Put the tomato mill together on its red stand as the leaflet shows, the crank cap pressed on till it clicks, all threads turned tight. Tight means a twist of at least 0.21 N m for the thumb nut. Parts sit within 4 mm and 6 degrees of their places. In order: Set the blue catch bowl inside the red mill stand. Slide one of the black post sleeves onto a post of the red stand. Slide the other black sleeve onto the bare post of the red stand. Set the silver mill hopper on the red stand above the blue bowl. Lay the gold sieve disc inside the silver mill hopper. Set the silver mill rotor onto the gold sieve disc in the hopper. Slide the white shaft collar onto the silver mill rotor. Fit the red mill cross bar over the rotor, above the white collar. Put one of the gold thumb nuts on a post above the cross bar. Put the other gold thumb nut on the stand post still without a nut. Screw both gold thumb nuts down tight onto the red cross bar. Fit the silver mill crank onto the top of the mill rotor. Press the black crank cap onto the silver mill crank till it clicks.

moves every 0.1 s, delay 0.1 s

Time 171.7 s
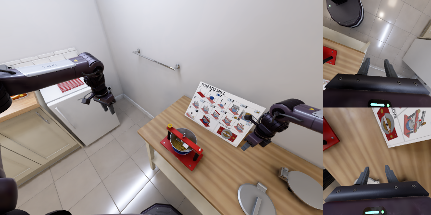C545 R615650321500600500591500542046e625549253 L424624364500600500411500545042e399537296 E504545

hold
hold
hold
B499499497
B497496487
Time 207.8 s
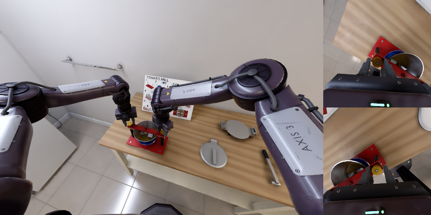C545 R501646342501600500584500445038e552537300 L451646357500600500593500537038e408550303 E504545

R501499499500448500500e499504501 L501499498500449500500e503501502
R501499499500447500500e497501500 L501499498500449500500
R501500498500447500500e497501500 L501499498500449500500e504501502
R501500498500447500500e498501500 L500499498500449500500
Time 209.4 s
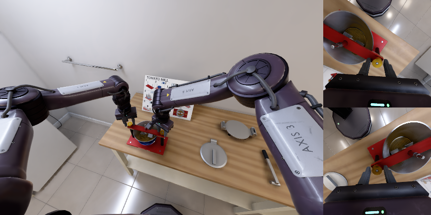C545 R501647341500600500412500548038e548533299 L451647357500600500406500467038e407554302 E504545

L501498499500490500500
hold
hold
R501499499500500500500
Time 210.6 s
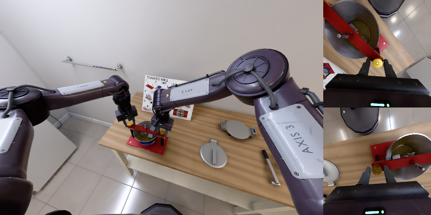C545 R501647341500600500409500541038e548532298 L451647357500600500408500460038e407554302 E504545

R501499499500518500500 L501499498500518500500
R501499499500530501500 L501499499500530500500
R500499499501542501500 L501499499500541500500
R501499499500550500500 L501499499500548500500
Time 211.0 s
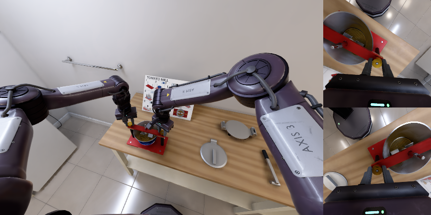C545 R501647341500600500435500576029e551535300 L451647357500600500400500502027e407552302 E504545

R501499499500552500500 L502499499500550500494e506489503
R501499499500553500490 L502499499501551500500
R501499499501553500500 L502499498501551500500
R501499499501553500500 L502499498500551500500
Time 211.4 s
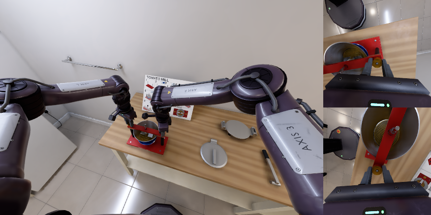C545 R501646341500600500510500600029e555542301 L451646357500600500429500571027e409547303 E504545

R501499499501553501500 L502499498500551500500e510489504
R501499499501553501500 L502499498500552500500
R501499499501553500500 L502499498500552500500
R501499499500553500500 L502499498500551500500e507497503
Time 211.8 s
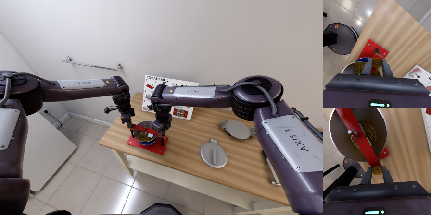C545 R501646341500600500579500562029e558549302 L450647357500600500500500600027e411543303 E504545

R501499498500552500500e498506500 L503499497500551500500e503502502
R501499498500553500500e495497500 L503499497500551500500
R501499498500553500500e496500500 L502499497500551500500e503503502
R501499498500553500500e496504500 L502499497500551500500
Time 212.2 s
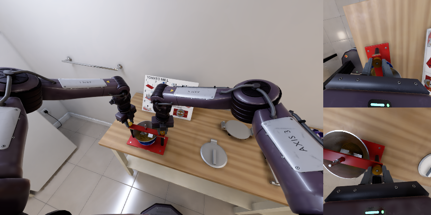C545 R501646341500600500599500486029e558550302 L451647357500600500570500571027e411542303 E504545

R501499498500553500500e496501500 L502499497500551500500e502505502
R501499498500553500500e495499500 L502499496500552500500
R501499498500553500500e496501500 L502499496500551500500e503503502
R501499498500553500500e495502500 L502499496499551500500e503505502
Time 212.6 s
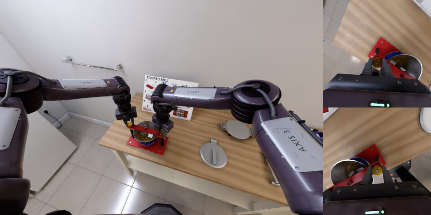C545 R501647341500600500558500419029e558550302 L451647357500600500600500501027e411543303 E504545

R501499498500553500500e496503500 L502499496499551500500e503504502
R501499498500553500500e496502500 L501499496499551500500e503503502
R501499498500553500500e496503500 L501499496499551500500e504501502
R500499498500553500500e496503500 L501499496499551500500e504501502
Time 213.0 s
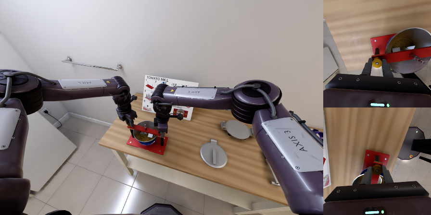C545 R501647341500600500481500402029e558550302 L451647357500600500572500431027e411543303 E504545

R500499498500553500500e496502500 L501499496499551500500e504500502
R500499498500553500500e496501500 L500499497500551501500e503503502
R500499498500554500500e496500500 L500499497500551501500
R500499498500553500500 L500499497500551501500
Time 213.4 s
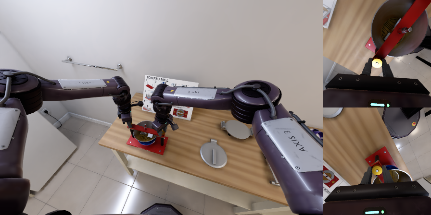C545 R501647341500600500416500446029e558550302 L451647357500600500503500400027e411542303 E504545

R500499499500553500500 L500499497500552501500
R500499499500549500500e499513500 L500499498500548501500
R500499499500531500500 L500499498500529500500
L500499498500510500500
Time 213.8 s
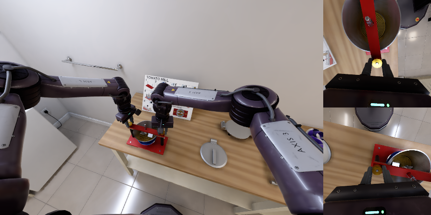C545 R501646341500600500400500509029e559554302 L451646357500600500442500418027e413538303 E504545

hold
R500499499500500500500
hold
R501499499500499500510 L500499498500499500511
R501499499500497500509 L500499498500498500500
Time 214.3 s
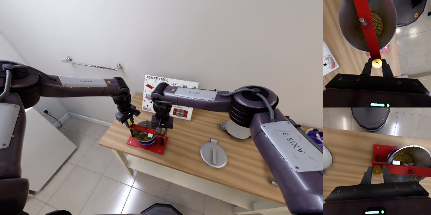C545 R501646341500600500401500511029e559555302 L451646357500600500441500419027e413538303 E504545

R501499499500493500500 L500499498500494501500
R501499499500482500500 L500499498500482500500
R501500498500469500500 L500499498500469500500
R501500498500457500500e493488500 L500499499500458500500
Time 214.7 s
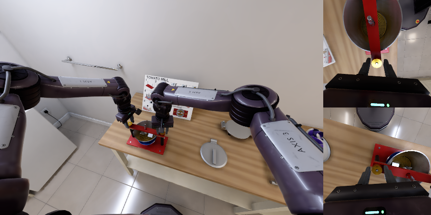C545 R501646341500600500401500484038e559553302 L451646357500600500464500407038e412540303 E504545

R501499498500450500500 L502499499500452500500
R502499498500447500500 L502499499500450500500
R502500498500446500500 L501499499500449500500
R501499499500446500500e491484498 L500499499500449501500
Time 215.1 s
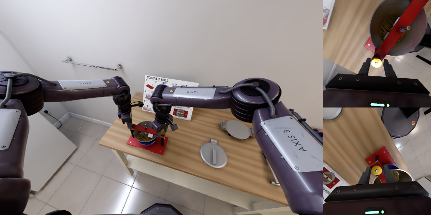C545 R501647341500600500442500419038e557548302 L451647357500600500538500408038e410545303 E504545

R501499499500447500500 L501499498500449501500
R501498499500447500500 L501499498500449500500
R501498498500446501500 L500498499500449500500
R502499498500446500500 L500499498500449500500e501508501
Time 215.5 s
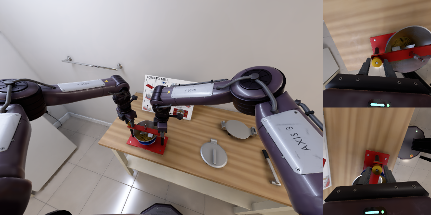C545 R501646341500600500520499402038e554540301 L451646357500600499592500461038e408550303 E504545

R502500499500447500500e491493499 L501499498500449500500e504501501
R501500499500447500500e495500500 L501499499500449500500
R501500499500447500500e497502500 L501499499500449501500e504501502
R501499499500446500500e497501500 L501499498500449501500e504500502
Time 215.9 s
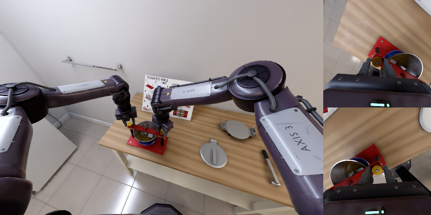C545 R501647342501600500585499447038e552538300 L451647357500600499593500537038e408551303 E504545

R501499499500446500500e498502500 L502498499501449500500e503502502
R501499498500447500500e499502500 L501499498500449500500e503501502
R501499498500447500500e499502500 L501500498500449500500e503501503
R501499499500446501500e499502501 L501499498500449500500e504500501
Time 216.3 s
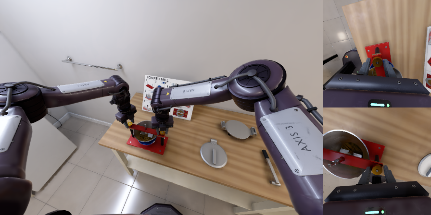C545 R501646342501600500597499526038e552537300 L451647357500600500540500592038e408551303 E504545

R501499499500446501500e498500500 L501499498500449500500
R501499499500447500500e498502500 L501499499500449500500e504501502
R500499498500447500500e498505501 L500499498500449500500
R501499499500446500500e499503501 L501498499500449500500e504500501
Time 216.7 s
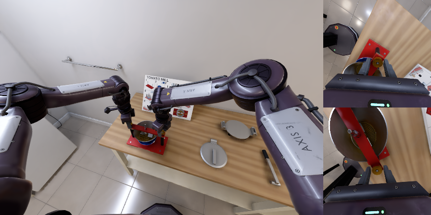C545 R501647342500600500547500588038e552538300 L451647357501600500464500593038e407551302 E504545

R501500499500446500500e498502500 L501500498500449500500e505501503
R501500498500446500500e497501500 L502499499500449500500e505500502
R501499498500450500500e498501500 L501499498500449500500e504501501
R501499498500469501500 L501498498500449500500
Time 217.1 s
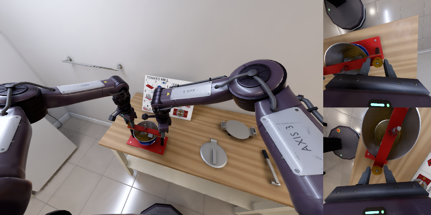C545 R501647341500600500469500595038e552537300 L451647357500600500409500541038e407551302 E504545

Re499501500 L501499498500449500500e504501502
R501499499500499500500 L501499499500449500500
L501498499500453500500
L500500498500471500500
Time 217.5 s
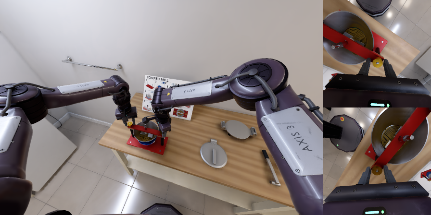C545 R501647341500600500461500592038e552537300 L451647357500600500405500468038e407553302 E504545

L500499499500490500500
hold
hold
hold
hold
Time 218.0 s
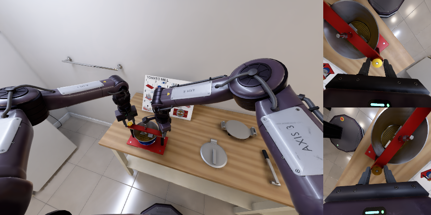C545 R501647342500600500461500592038e552537300 L451647357500600500409500459038e407554302 E504545

R502499499
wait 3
R501499499500502500485 L501499498500502500485
R501499499500506500500 L501499498500506500500
R501499498500518500500 L501499498500518500500e505494503
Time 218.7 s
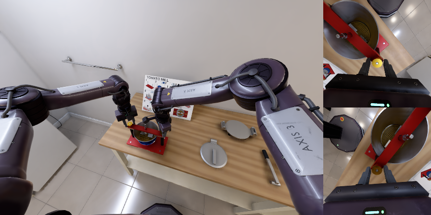C545 R501647342500600500463500593038e552537300 L451647357500600500408500462038e407553302 E504545

R501499498501531500500 L501499499500530500500
R502500498500542500500 L501499499500541500500
R501501499500550500500 L501499499500548500500
R501501499500553500500 L501499499501551500492e508489503
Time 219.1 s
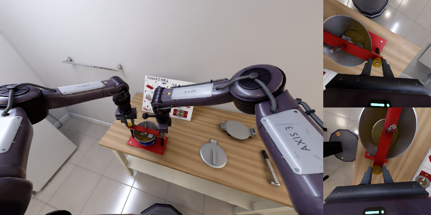C545 R501647342500600500514500599029e555543302 L451648357500600500401500511029e408551303 E504545

R502501499500553500492 L502499498501551500500
R502501499500553500500 L502499498500551500500
R502501499501554500500 L502499498500551500500
R502501499501554500500e501510501 L502499498500551500500
